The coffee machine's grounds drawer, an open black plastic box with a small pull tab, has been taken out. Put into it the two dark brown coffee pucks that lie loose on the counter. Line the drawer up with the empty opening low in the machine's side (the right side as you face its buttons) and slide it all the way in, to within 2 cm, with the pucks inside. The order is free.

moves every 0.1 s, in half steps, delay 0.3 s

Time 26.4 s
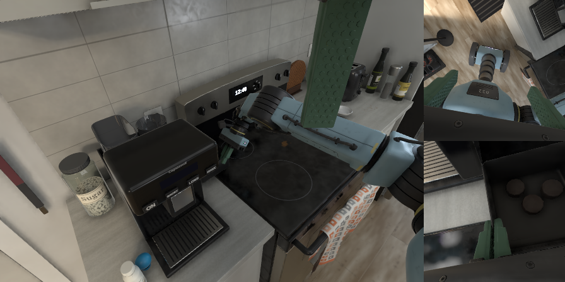C538 R495652414450577460438500578002e531571373 L514522267500600501512499599110e544505211

R468498476e477504475
R468500476
R468500476
R468500476
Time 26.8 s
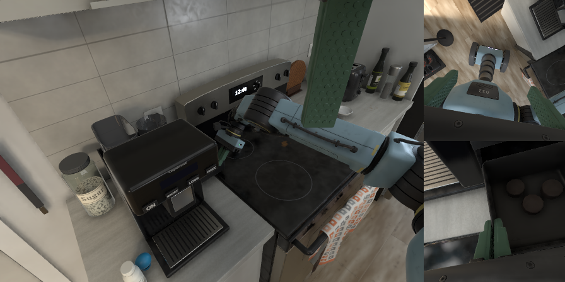C538 R490651410450577460438500578002e527571369 L514522267500600501512499599110e544506211

R467500474e480508477
R463500476e478516473
R459502478
R456502482
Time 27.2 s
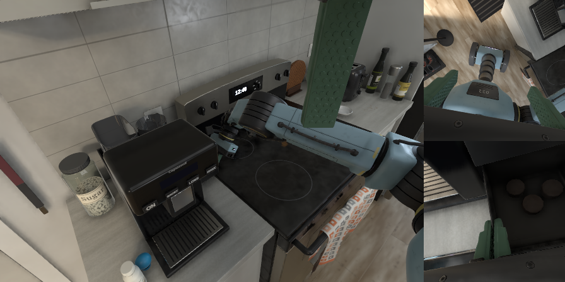C538 R483652405450577460438500578002e523571364 L514522267500600501512499599110e544505211

R459502481e486516482
R460502480e484520478
R460502480e487516477
R466504482e493508487
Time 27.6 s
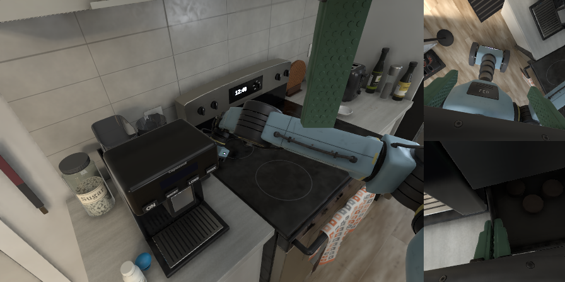C538 R474652400450577460438500578002e520575360 L514522267500600501512499599110e544506211

R478504486e494504491
R487502490500498503500
R492502494500498500510
R495502496500500500500
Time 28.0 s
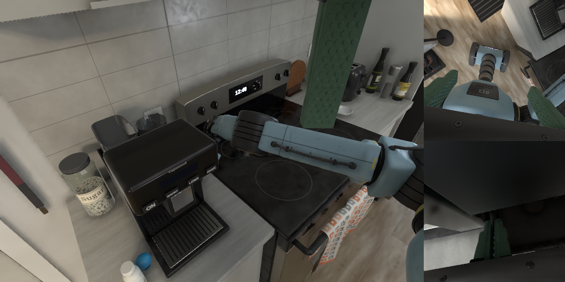C538 R467653396450577460438500578002e518577357 L514522267500600501512499599110e544505211

hold
R500500500
hold
hold
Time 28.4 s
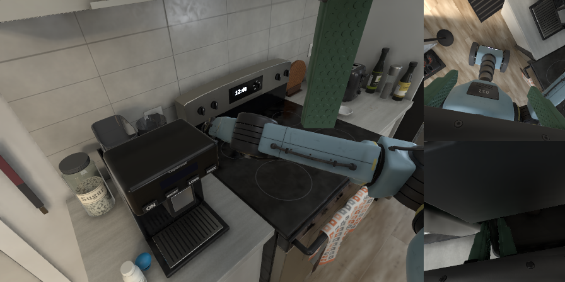C538 R466654395450577460438500578012e517578356 L514522267500600501512499599110e544505211

R505494504
R510486507
R517474513
R524464518
R526456525
R525458529500502500505
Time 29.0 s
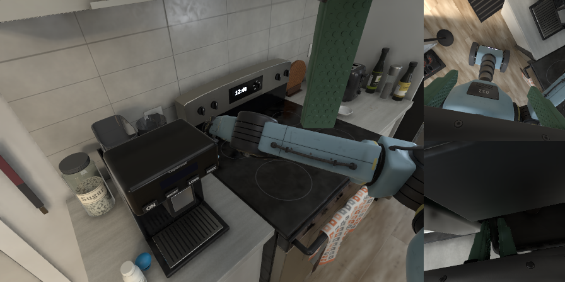C538 R467652396450577460438500578012e518575356 L514522267500600501512499599110e544505211

R515470547498512503500
R501484564495522506506
R492496577494528508500
R485502582496532509505
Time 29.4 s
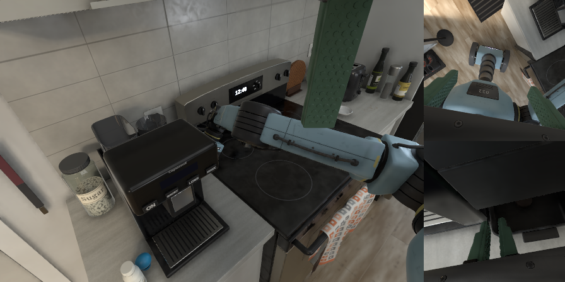C538 R472643402449576461439500579017e520571360 L514522267500600501512499599110e544505211

R485506582497532510500
R487510573497530510500
R491524554497522508500
R495538529499512504500e518548516
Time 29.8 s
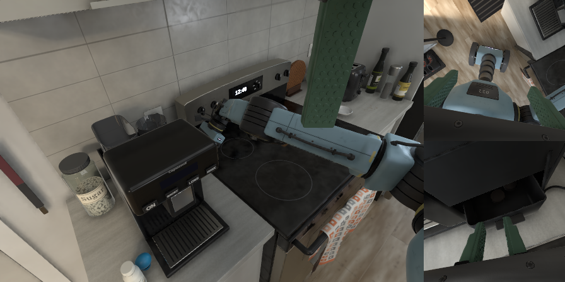C538 R470642419437572470457500590028e528577371 L514522267500600501512499599110e544505211

R497548510500506503500e508552506
R494550501e509550502
R490538493e502536497
R484520485
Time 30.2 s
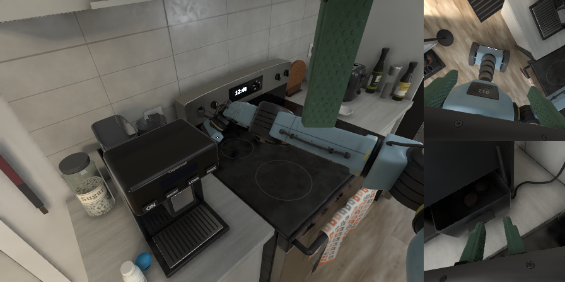C538 R469648428431568477469500595028e532587375 L514522267500600501512499599110e544506211

R473508479
R470502477
R470500477
R473502477
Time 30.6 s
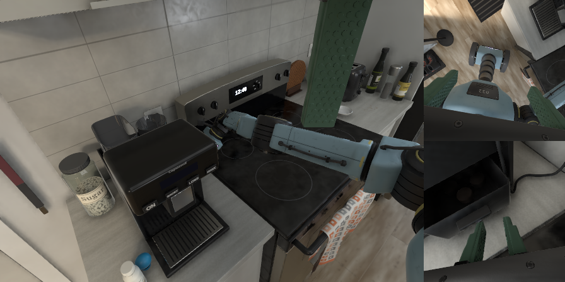C538 R466655426430568478470500595028e532592374 L514522267500600501512499599110e544506211

R474502478
R476502482
R481502485
R489502491
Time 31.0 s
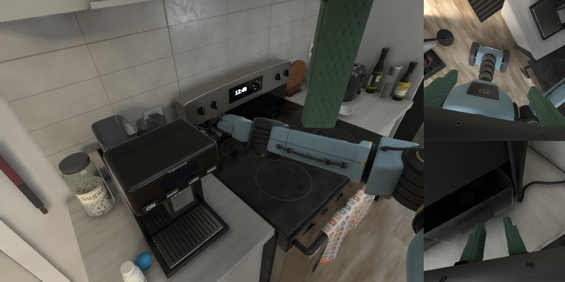C538 R460655421430568478470500595028e528591371 L514522267500600501512499599110e544506211

R495502496
R497502498
hold
hold
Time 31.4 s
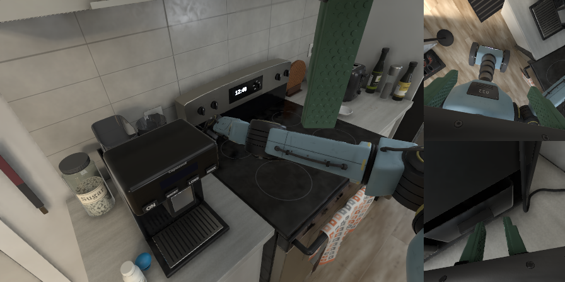C538 R457655419430568478470500595028e527591369 L514522267500600501512499599110e544506211

R504500505
R511498511500500500503
R525494519
R536488525500500500515
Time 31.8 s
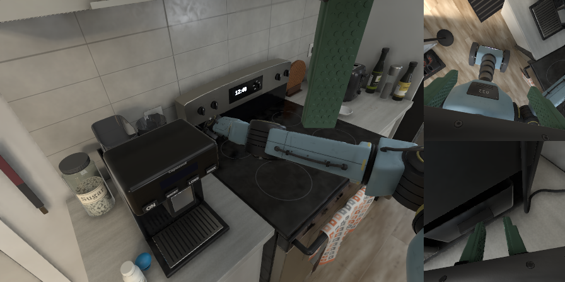C538 R457655419430568478470500595028e527591369 L514522267500600501512499599110e544506211

R540480523
R541476519500500500522
R537472514
R537470508501500498527
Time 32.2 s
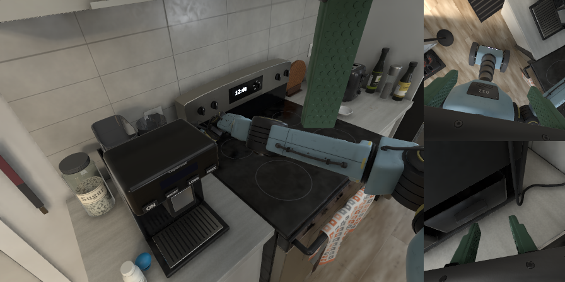C538 R464652423430568478470500595046e529588371 L514522267500600501512499599110e544506211

R536468505
R535468507498500499523
R534472506
R531476506500500500508
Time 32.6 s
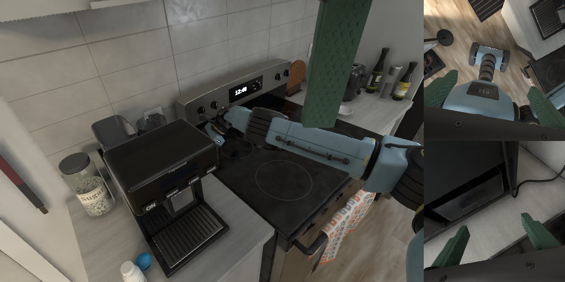C538 R472646426430568478470499595088e527581370 L514522267500600501512499599110e544506211

R522482504
R513488503
hold
hold
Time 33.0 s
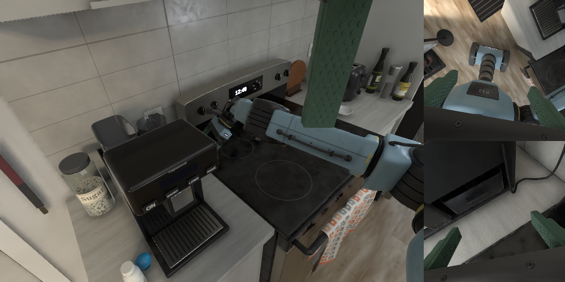C538 R478641427430568478470500595110e527576370 L514522267500600501512499599110e544506211

hold
hold
hold
hold
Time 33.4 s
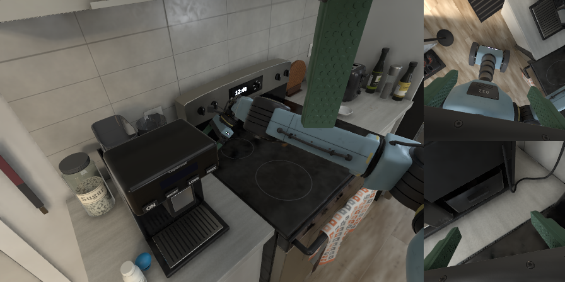C538 R479640427430568478470500595110e527575371 L514522267500600501512499599110e544506211

hold
hold
hold
hold
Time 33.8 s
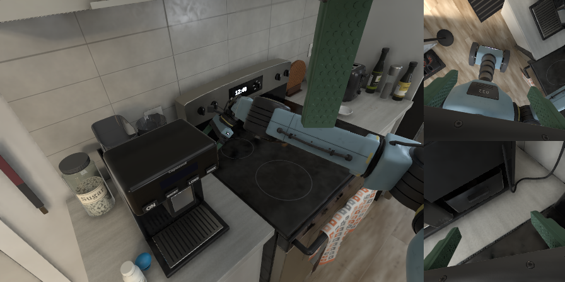C538 R479640427430568478470500595110e527575371 L514522267500600501512499599110e544506211

hold
hold
hold
hold
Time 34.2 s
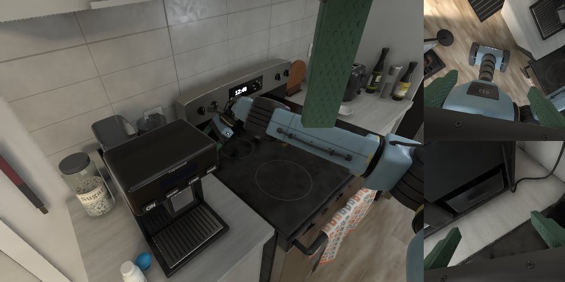C538 R479640427430568478470500595110e527575371 L514522267500600501512499599110e544506211

done
